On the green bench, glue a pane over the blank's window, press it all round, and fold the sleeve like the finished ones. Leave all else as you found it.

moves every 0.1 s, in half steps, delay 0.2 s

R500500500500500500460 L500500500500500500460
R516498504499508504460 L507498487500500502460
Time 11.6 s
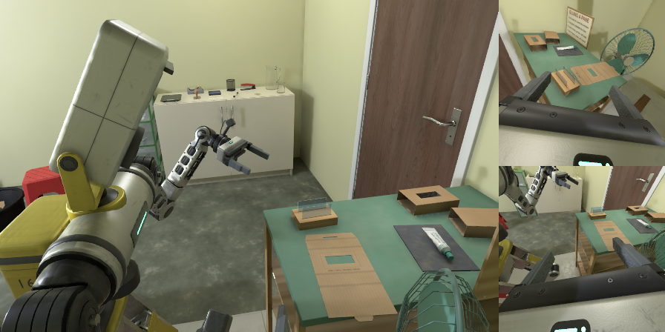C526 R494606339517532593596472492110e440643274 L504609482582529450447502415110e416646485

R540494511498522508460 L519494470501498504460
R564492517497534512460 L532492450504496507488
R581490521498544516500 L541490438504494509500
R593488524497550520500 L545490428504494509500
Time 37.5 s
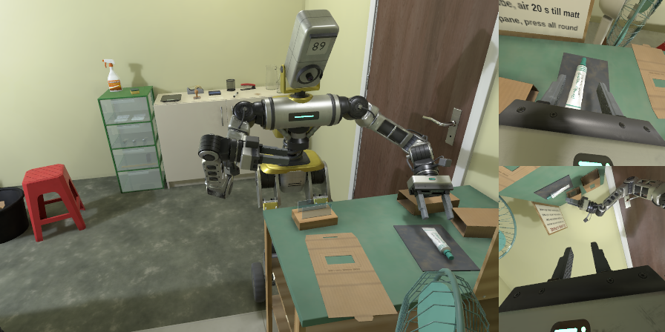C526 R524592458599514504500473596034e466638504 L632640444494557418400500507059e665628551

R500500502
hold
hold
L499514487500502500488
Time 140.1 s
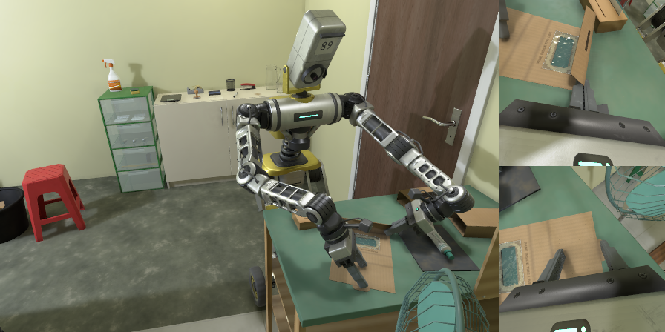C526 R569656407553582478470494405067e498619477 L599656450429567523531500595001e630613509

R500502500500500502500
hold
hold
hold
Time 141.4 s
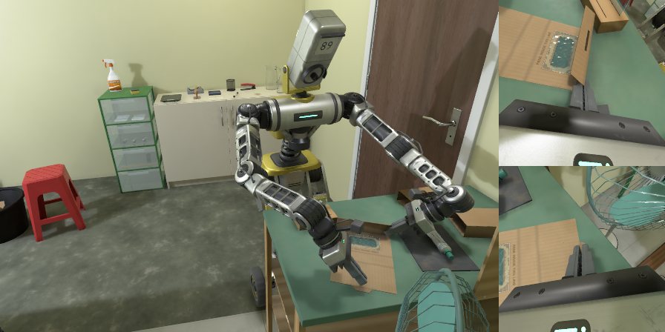C526 R564652396562573471469489406003e498616476 L599656450429567523531500595001e630614509

R497526493
R500526500500500500500
R501520502
R503510505
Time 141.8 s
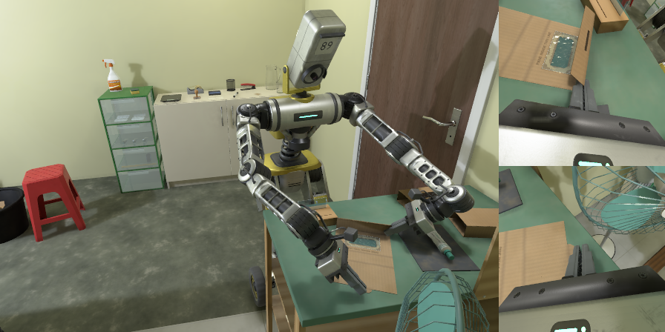C526 R563654393564570469468488406003e500616476 L599656450429567522530500595001e630614509

R504504509
R506504512
R507502514
R507498512
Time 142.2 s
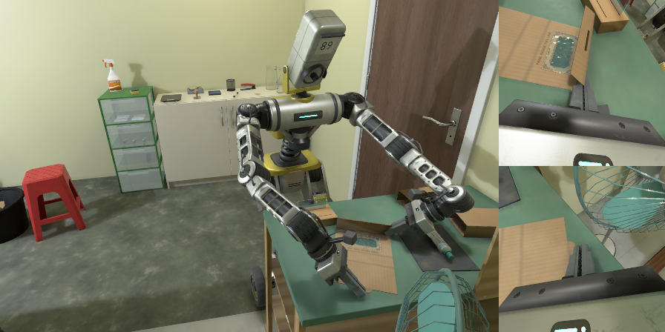C526 R563657394564570468468487406003e498618477 L599656450429567522531500595001e630614509

R508492508
R509484506
R508478508
R508468510
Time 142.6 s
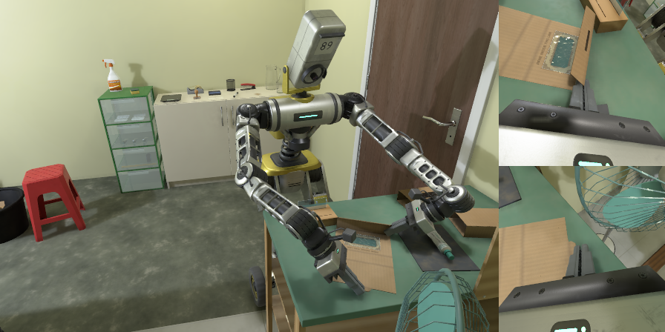C526 R563656394563570468467487406002e497619477 L599656450429567523531500595001e630614509

R504462509
R506458512
R507456516
R508456520
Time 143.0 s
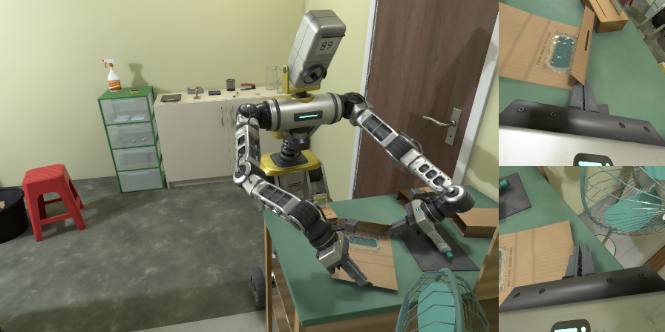C526 R564649396564570469468487406003e495618477 L599656450429567523531500595001e630614509

R509460523e489502502
R507464516
R503468505
R500478498
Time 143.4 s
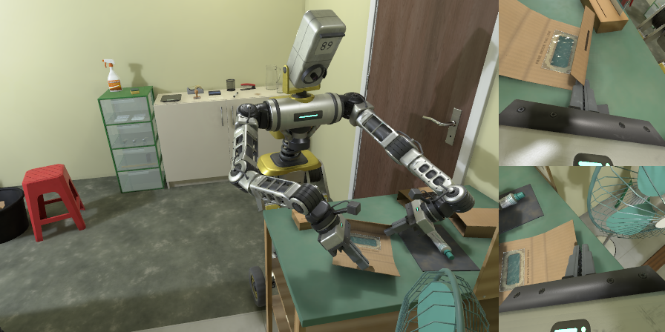C526 R566639401564570469468487406003e492617476 L599656450429567523530500595001e630614509

R499488494
hold
R500500498
hold
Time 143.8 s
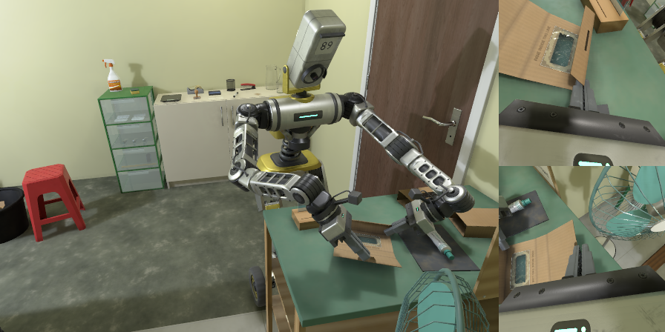C526 R566635401564570469468488406003e492615476 L599656450429567522530500595001e630614509

hold
hold
R499518494
R496536489
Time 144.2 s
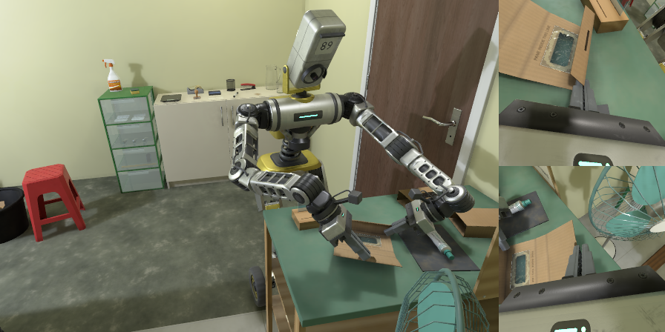C526 R566634401564570469468488406003e492615476 L599656450429567522530500595001e630614509

R496546489
R496546489
R498544489
R498544491
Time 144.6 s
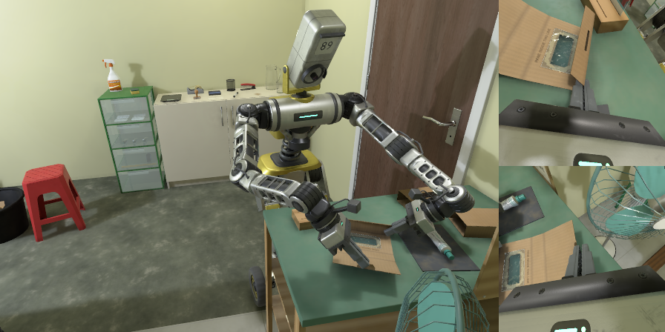C526 R565640399564570469468488406003e493616476 L599656450429567522530500595001e630614509

R497540493
R499536496
R500526498
R501520502
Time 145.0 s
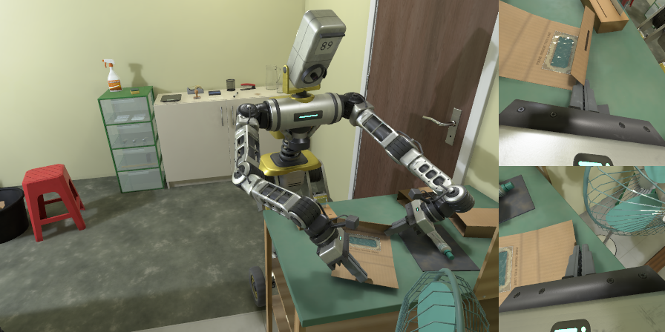C526 R564650397564570469468488406003e495619477 L599656450429567522530500595001e630614509

R503512507
R504510509
R504508509
R504506509
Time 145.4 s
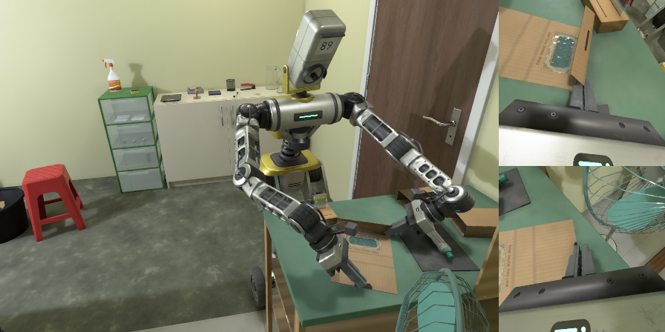C526 R565654398564570469468488406003e495621478 L599656450429567522530501595001e630614509

R504506509
R503508507
R501508502
R500508500
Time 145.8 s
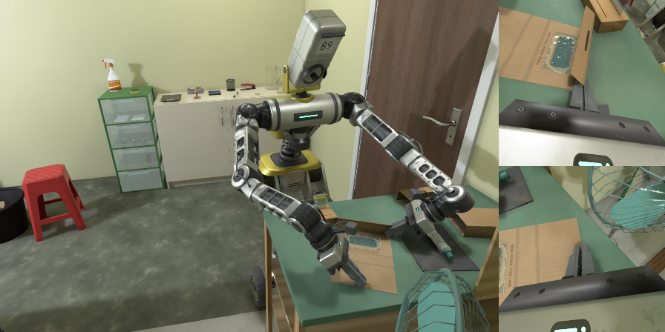C526 R565655400564570469468488406003e494622479 L599656450429567522530501595001e630614509

R500508500
hold
R497500495
R496492491
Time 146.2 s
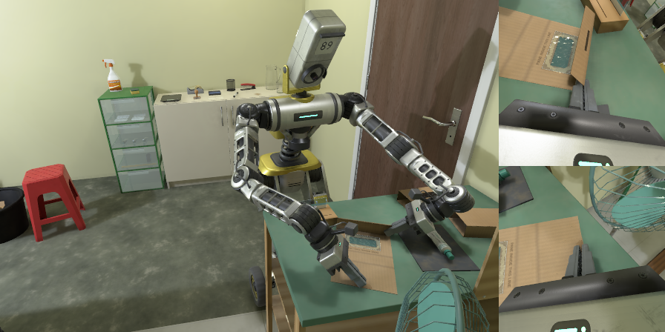C526 R566656400564570469468488406003e494623479 L599656450429567522530501595001e630614509

R495484487
R494480482
R496480483
R497480487
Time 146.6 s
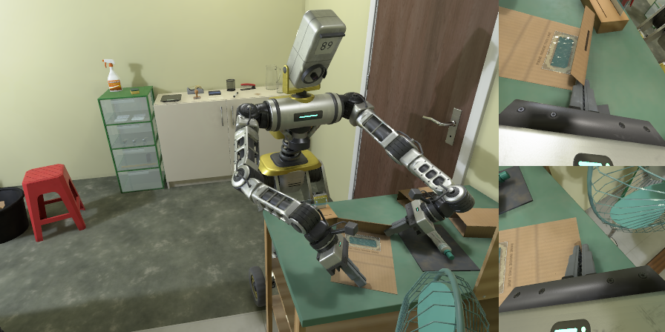C526 R565654399564570469468488406003e494621478 L599656450429567522530501595001e630614509

R497488493
hold
R500500498
hold
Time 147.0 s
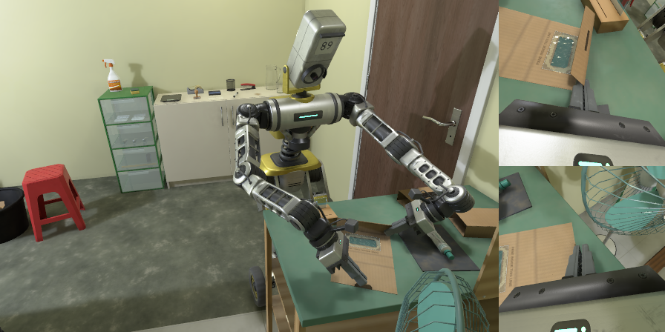C526 R564650396564570469468488406003e496618477 L599656449429567522530501595001e630614509

hold
hold
R503502503505500503530 L499508504
R504502507511500507500 L501506506
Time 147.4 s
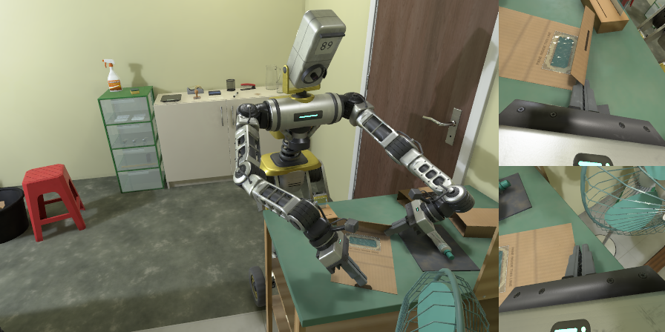C526 R564650396564570469468488406003e496618477 L599656449429567522530501595001e630614509

R506502510514500509500
R504502509514500511500
R504504507516498512500
R504506507514498511500
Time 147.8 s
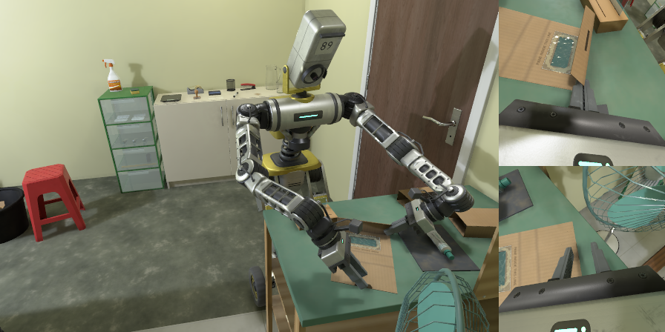C526 R565650397561575474469493405033e498615476 L599656450429567522530501595001e631615510

R504514507510500509500
R501522504
R500524502
R500520500
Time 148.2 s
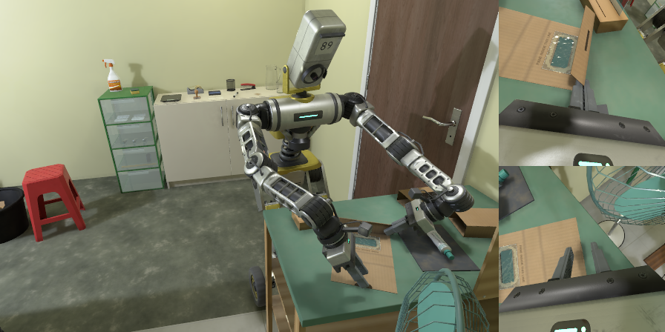C526 R566653399555582482470500405033e506609475 L599656450429567522530501595001e631615510

hold
hold
hold
hold
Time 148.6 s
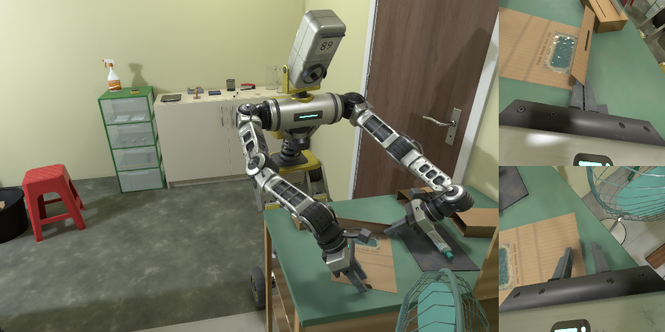C526 R566656399555582482469500405033e506610475 L599656450429567522530501595001e631615510

R502502500502500500466
R501502502
R501500502500498500500
hold
hold
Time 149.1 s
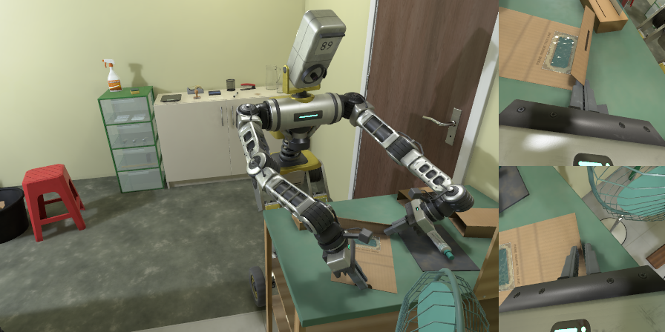C526 R566656400555582483470500405000e506610475 L599656450429567522530501595001e631615510

hold
R500500500498500501500
R500496500495500503500
R500488502485500505500
R499478504473500508500
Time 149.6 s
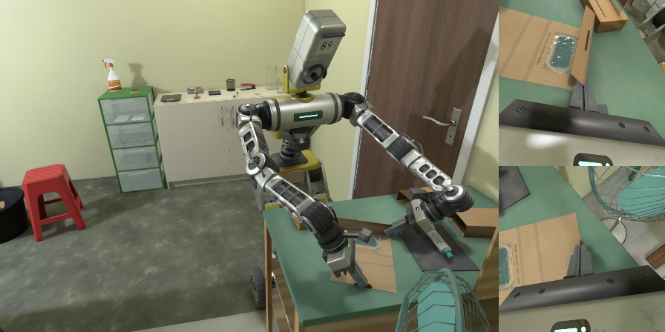C526 R566656400554582482470499405000e506610475 L599656450429567522530501595001e631615510

R501472506467500511500e451534507
R502468509464500512500
R505466513464498512500
R506466518464498512500
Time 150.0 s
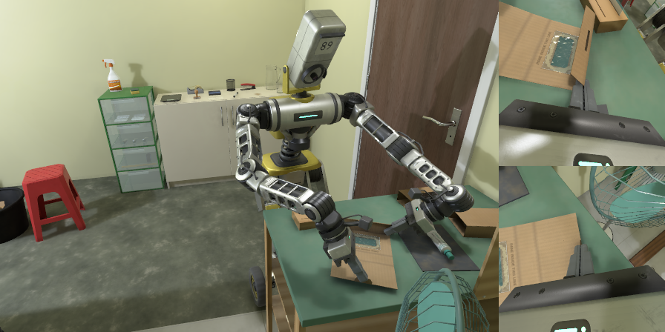C526 R566651400550581468470481407000e497616476 L599656450429567522530501595001e631615510

R509468523465498510500
R511468525465498510500
R512472527467498511500
R512478527469498511500
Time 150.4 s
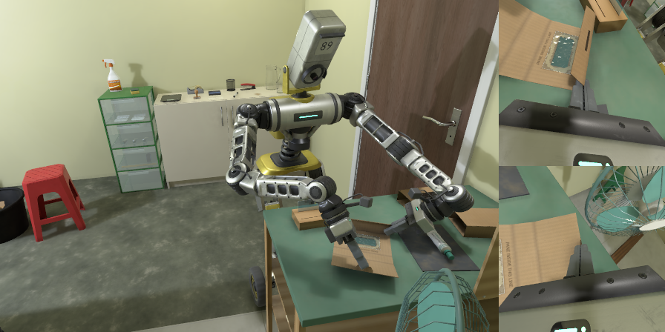C526 R567644404542573446473453416000e489620478 L599656450429567522531501595001e631615510

R513486524475498509500
R510492519482498506500
R506496512491498504500
hold
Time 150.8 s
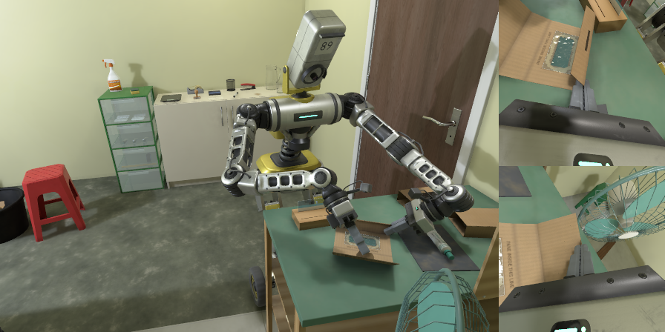C526 R568638409537561430477433430000e485622479 L599656451429567523531501595001e631615510

hold
hold
R500502498502498499540
R500504498507498497540
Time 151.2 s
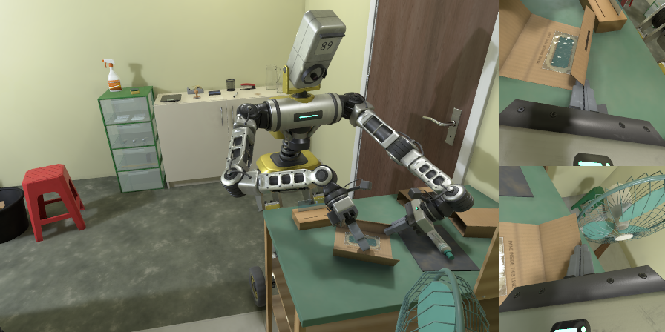C526 R569638410537558427478429433000e485622479 L599656450429567522531501595001e631615510

R495508503518500494540
R488512506529500490532
R478520499536500488500
R467530490538500488500
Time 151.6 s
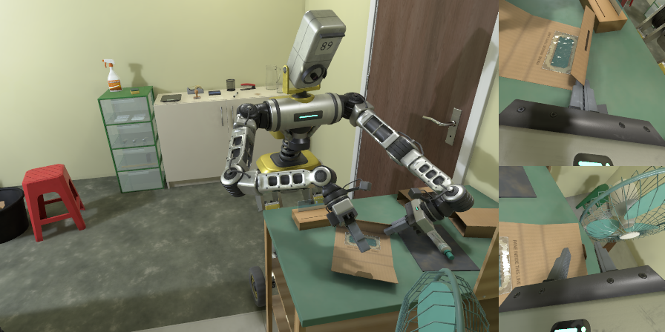C526 R568639411539565435476439425068e484622479 L599656450429567522530501595001e631615510

R461534493538500488500
R464534498538500488500
R473534500538500488500
R487532501536500488500
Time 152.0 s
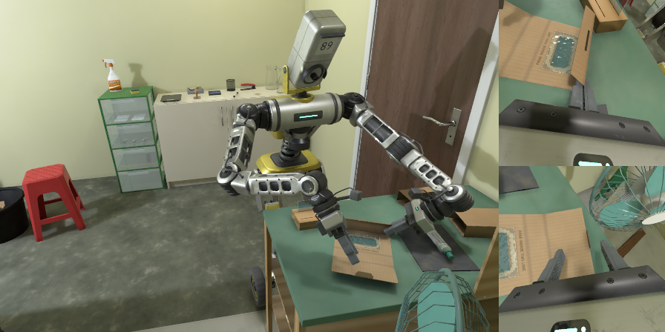C526 R561645410545576452472461412068e482621479 L599656450429567522530501595001e631615510

R497526505536500488500
R502522509536500488500
R505512513529500490500
R506500518522500493500
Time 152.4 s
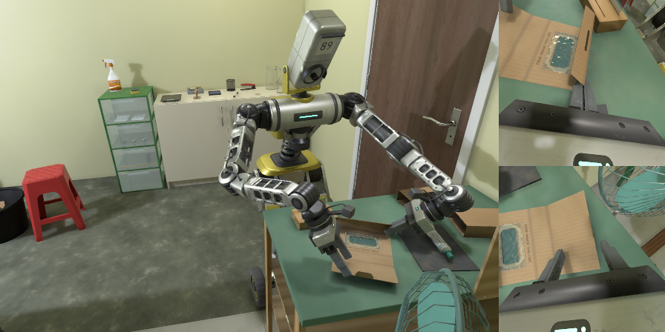C526 R559651410552582474470489405068e484620479 L599656450429567522530501595001e631615510

R506486518513500497500
R508480518
R512476521
R513476525
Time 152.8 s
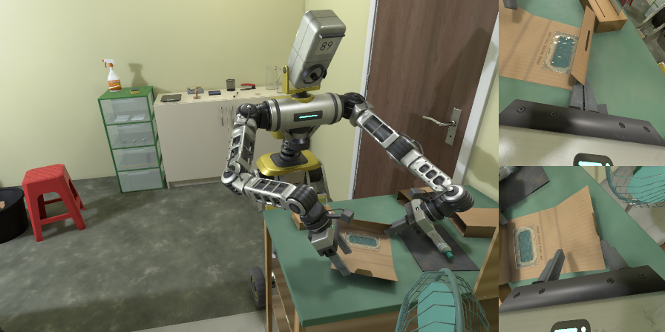C526 R559650413555582485469503405069e486619478 L599656451429567523531500595001e631615510

R512476529
R511476531
R513480534e495508505
R513484534
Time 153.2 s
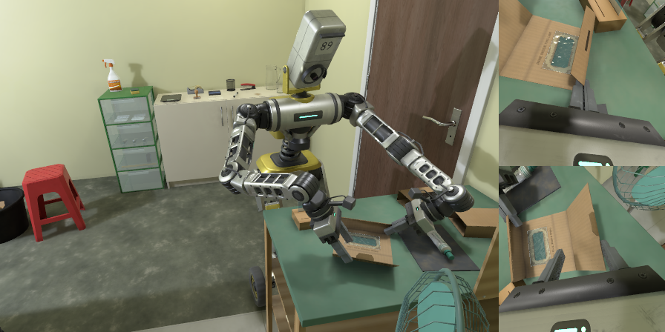C526 R562643420555582485469503405068e484618478 L599656451429567523531500595001e631615510

R511490531
R508494527
R505500515
hold
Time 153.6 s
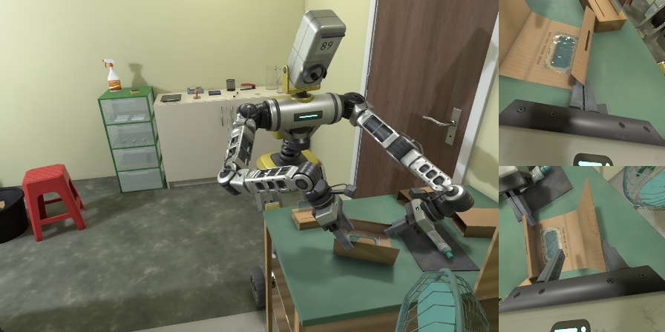C526 R564640426555582485470503405068e482620479 L599656451429567523531500595001e631615510

hold
R500500500
hold
hold
R498502491500500500460
